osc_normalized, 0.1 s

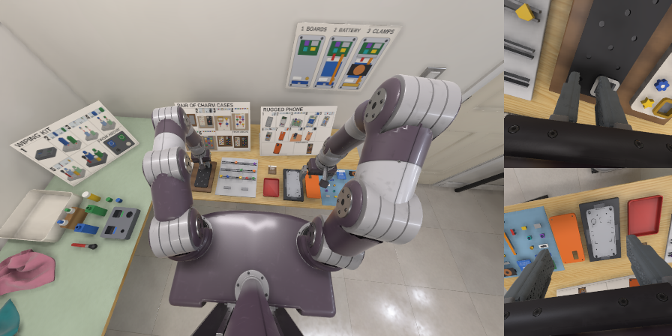R 336 -241 1050, 0 0 -100, 0 100 0, 94. L 479 302 859, 1 1 -100, -17 99 1, 24. Base. Camera 9 5 1706, 48 3 -88, 6 -100 0

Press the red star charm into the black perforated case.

[0.000, -0.002, 0.000, 0.000, 0.000, 0.000, -1.00, -0.023, -0.120, 0.012, -0.012, -0.002, 0.115, 0.49, 0.000, 0.000, 0.000]
